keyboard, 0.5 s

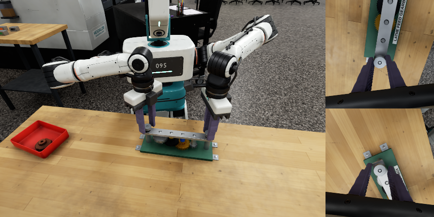R -67 474 504, 0 100 0, 67 0 74, 40. L 152 474 466, 0 100 0, -14 0 99, 29. Base. Camera 568, -1 61 79, 100 2 0

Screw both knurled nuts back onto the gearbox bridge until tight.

R> e11 x40 L> r1 e11 x28
